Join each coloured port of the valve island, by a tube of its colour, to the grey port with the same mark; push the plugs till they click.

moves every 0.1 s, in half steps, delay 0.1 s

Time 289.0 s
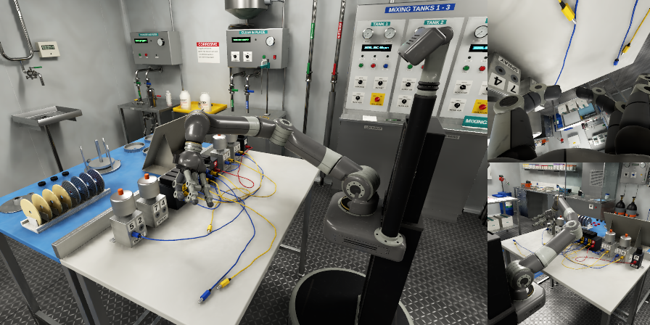C525 R451628452485585449568472432024t500475657i530622660m500523660r470625657e542595537

R534516523510466509500
R532518523512466508500i500503497
R532520523511466506500i500505496e506500508
R529524522511466506500e507504510
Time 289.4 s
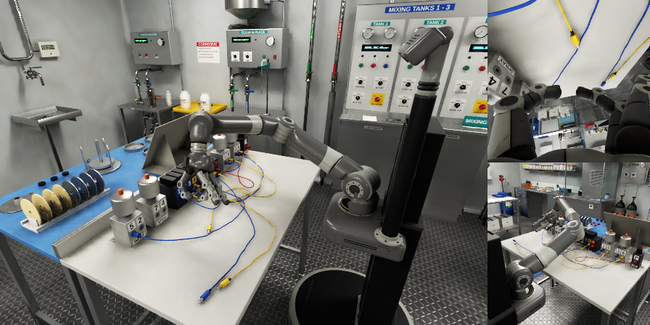C525 R458632457492588453585482451024t500475657i530621660m500523660r470625657e545594540

R528528521511466506500i500503497e505500507
R526528519512466508500
R523534518510466509500
R523540518509468507500
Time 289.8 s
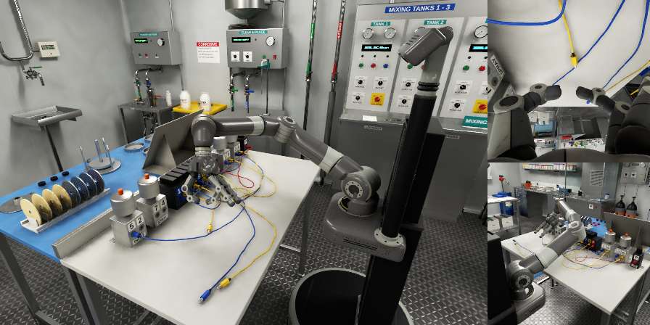C525 R464638462498591460596491475024t500475657i530625656m500523660r470625657e547595543

R522552515509472505500
R519560514509478505500e503520516
R511552511505488502500
R504536505
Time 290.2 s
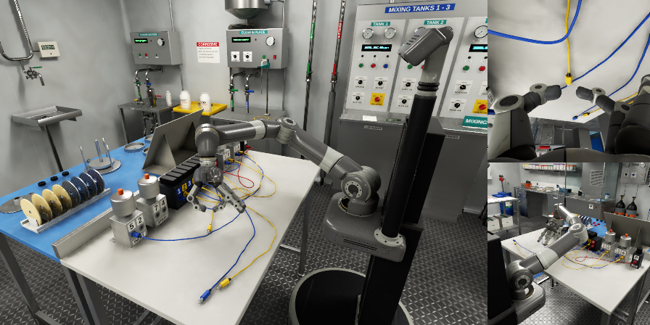C525 R469650465501594465600496494024t500475657i530625656m500523660r470625657e548597546

R502518499
R502506499500500500500
R500500500
hold
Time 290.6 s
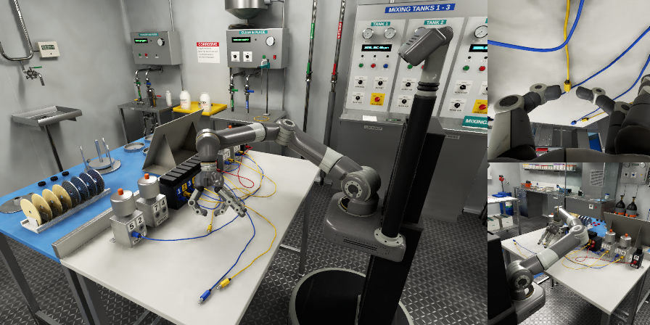C525 R469654466502594465600496494024t500475657i530625656m500523660r470625657e548599547

hold
hold
R500510496i500499501m500499499
R501522491t500502499i500497503m500496498r500497502
R502530488500498500500t500500501i500499500m500499500r500500499
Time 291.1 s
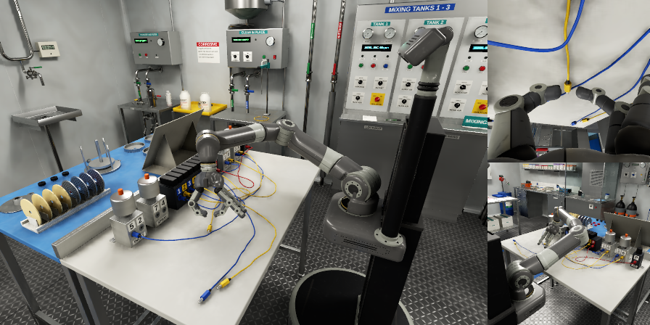C525 R469655465502594466600496494023t500475657i530625657m500522660r470624657e547599547

R502532488t500502499i500498502m500497499r500499501
R501530491t500504499i500494505m500495498r500496504
R500524496t500500501i500501499m500500501r500501499e494516502
R500516500t500501500i500500499m500498500r500499500e495516504
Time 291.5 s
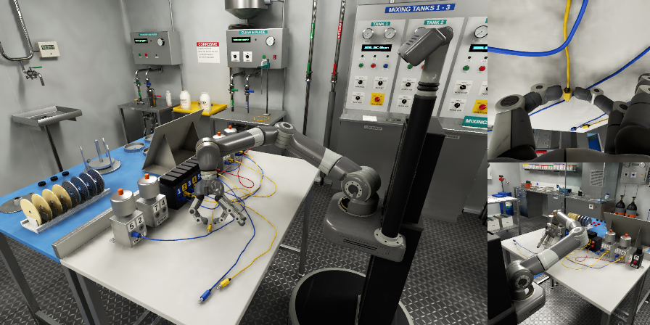C525 R469662463502594466600496495017t500478657i530621660m500518658r470622660e546602547

R500510500t500501501i500504496m500501502r500503497
Rt500501500i500501499m500499500r500502499
Rt500503499i500497503m500496498r500498502
Rt500504498i500493505m500493497r500493506
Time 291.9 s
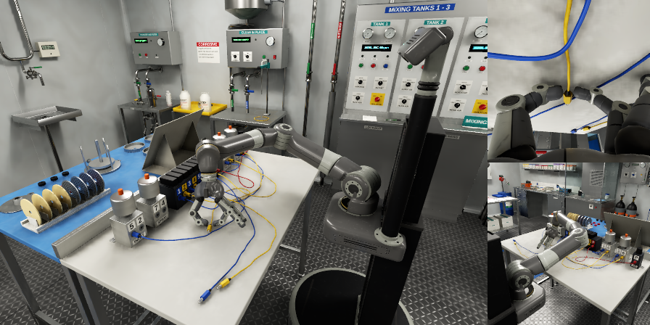C525 R469663463502594466600496495016t500478657i530624657m500518659r470625657e545604547

Rt500501501i500500501m500501501r500501499
Rt500502501i500501499m500499502
Rt500503501m500498502
Rt500503501m500496501
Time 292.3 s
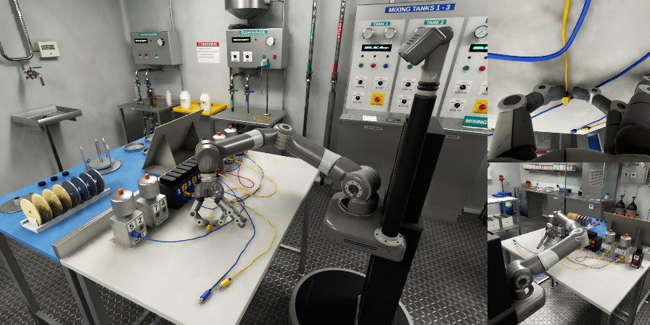C525 R469664463502594466600496495011t500481657i530624658m500515660r470624658e545604547

Rt500504501i500501499m500495500
Rt500504501m500495500
Rt500504501m500495500
Rt500501500m500496500
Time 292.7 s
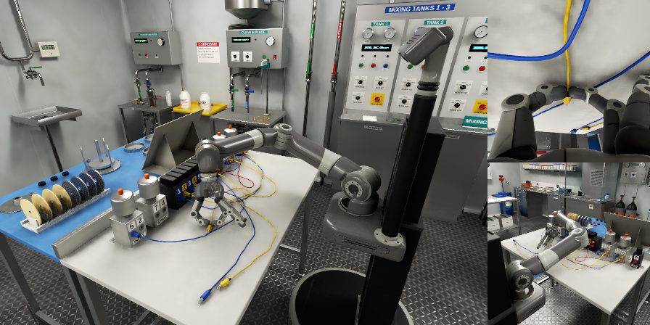C525 R469663463503594466600495495001t500485658i530623658m500510660r470625657e545604547

Rt500501499m500497498r500498502
Rt500502499i500497503m500495497r500493506
Ri500494505
R500502500i500493506r500492506
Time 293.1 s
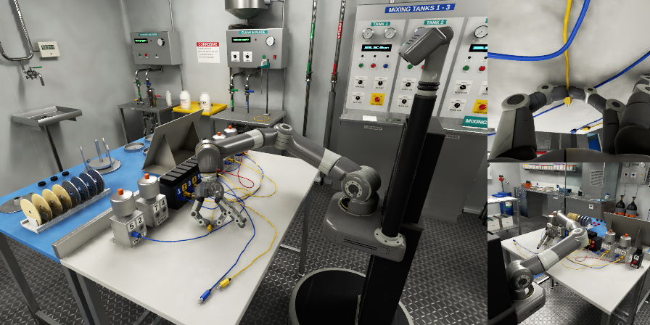C525 R469663463503594466600495495000t500486658i530623658m500509660r470621660e545604547

R498490501i500492507r500492506
R497474499r500492506
R494454496497508499500i500494505r500492505
R490442491494520496500i500498501m500497498r500496502
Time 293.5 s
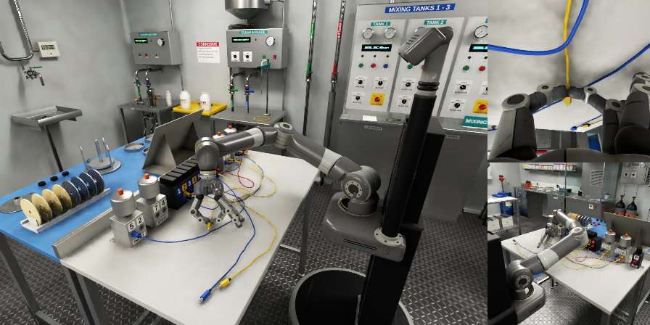C525 R469660462502594465600495494000t500486658i530616664m500509660r470612667e545603547

R486448488491528495500e501494497
R486460488489532494500i500501499r500501499
R486470488489534494500m500496498
R484470487489534494500
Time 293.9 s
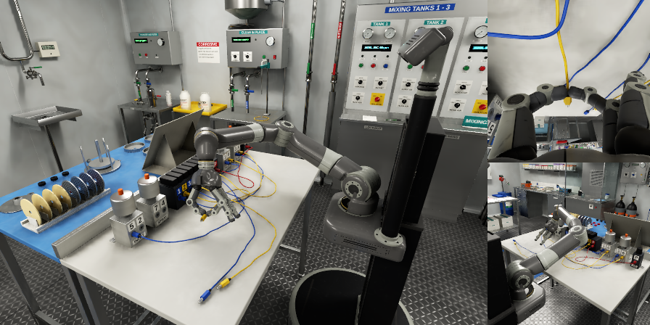C525 R466649460498591459596490473000t500486658i530611668m500509660r470609669e546601546

R483474486488534492500i500504497r500499501
R480476484488534492500i500503498r500498502
R480478483489534494500r500497502e496510502
R480480483489534494500i500502499
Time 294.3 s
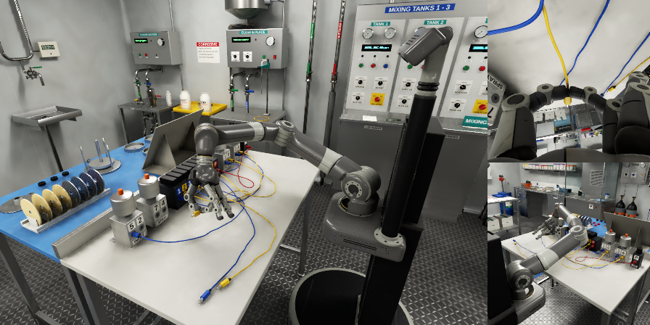C525 R462643456492588453584481450000t500486658i530613667m500509660r470608669e546600546

R477482482489534494500
R476484480489534494500
R478486479488534492500
R476488480488534492500i500499501
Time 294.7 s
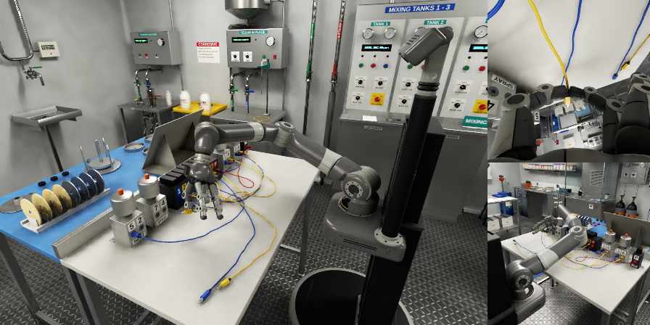C525 R456639452483584449567472431000t500486658i530614666m500509660r470606671e545601545

R474490479489534494500e493506494
R473494477489534494500e491510493
R474496479489534494500i500500499
R474496479489534494500
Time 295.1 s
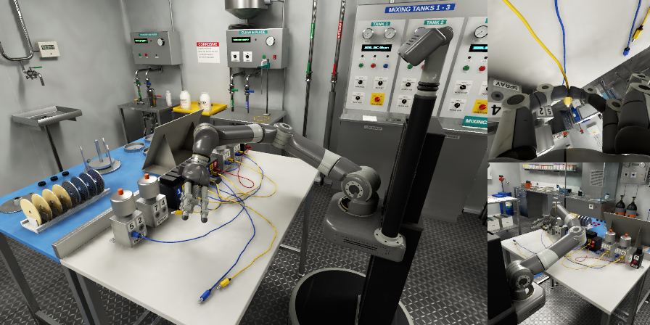C525 R450637447474581447544461419000t500486658i530613667m500509660r470606671e544602544

R475498478489534494500
R474502479489534494500i500495503r500499500
R472506481489534494500i500493505e491504489
R472508481489534494500e491504489
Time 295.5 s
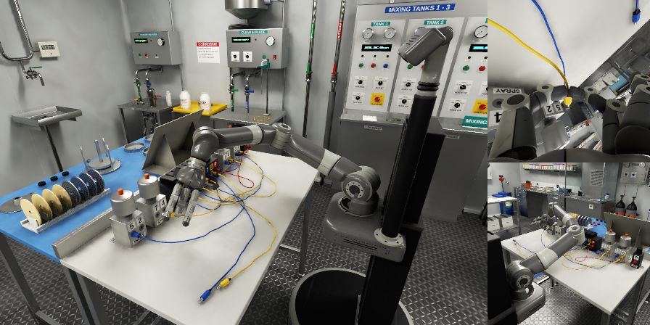C525 R444637442465578449520453414000t500486658i530611668m500509660r470605671e542602541

R472510481489534494500e489500485
R472512481489534494500e488498483
R474518485489536494500e488500483
R475520487489534494500e488500483
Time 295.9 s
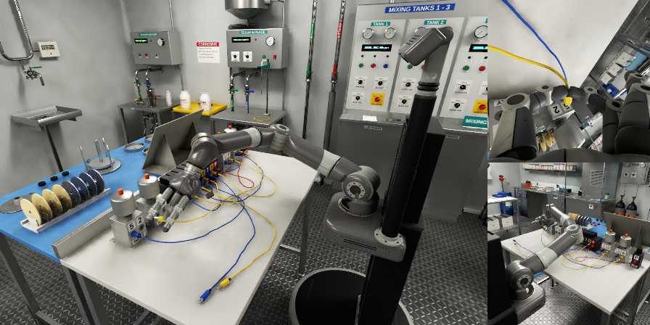C525 R437640438456576453494445417000t500486658i530606671m500509660r470605671e540602538

R476524489491534493500e488502481
R475528491491532493500e488504483
R474536496491526495500
R472540505494520496500
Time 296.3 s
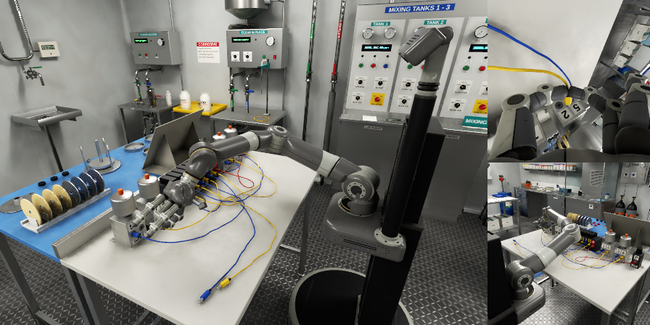C525 R431646436449576459471440426000t500486658i530606671m500509660r470605671e537603534

R477532508497510499500
R484520504
R493510505r500501500
Ri500502498r500503499
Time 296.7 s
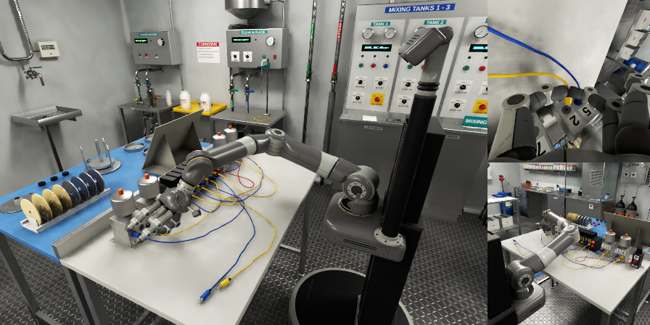C525 R427652437447575461465439429000t500486658i530606671m500509660r470605671e535605532

Ri500503498r500504498
hold
Ri500503498r500502499
R493498503498500494500
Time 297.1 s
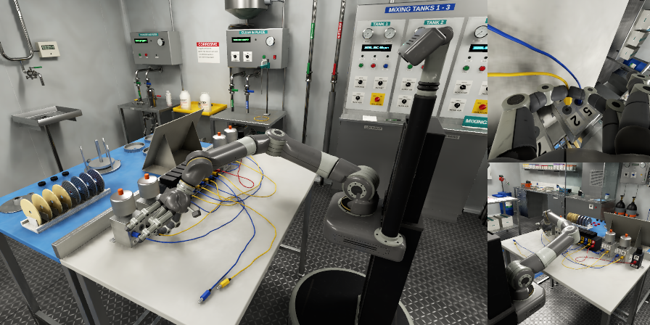C525 R427652437447575461465439429000t500486658i530609669m500509660r470609669e535606532

R484498509493500490500
R479498511494498492500
R477498512497498493500
R484498509
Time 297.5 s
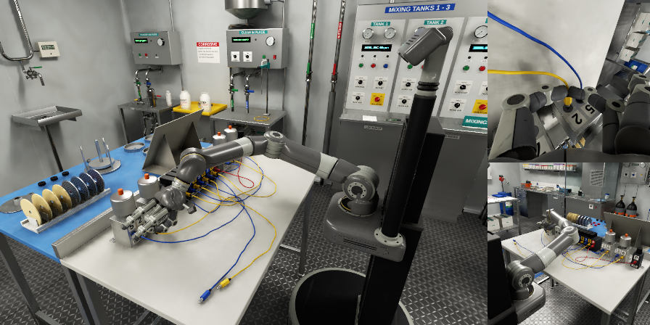C525 R423652439452577458462438431000t500486658i530610668m500509660r470610669e533608530

R487500505
R488500507
R488500507
R492500508
